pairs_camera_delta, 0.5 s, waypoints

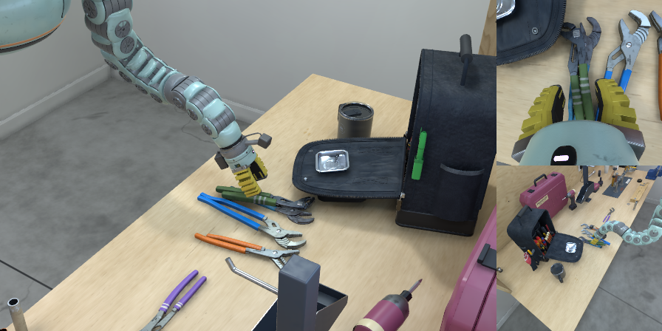R 20 41 1554, 48 78 41, -23 56 -79, 46. Camera 989, 0 -82 -58

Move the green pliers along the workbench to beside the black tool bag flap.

position x=+6 y=+26 z=+19 rotation rx=-0.1 ry=+0.7 rz=+0.3 grip=-2
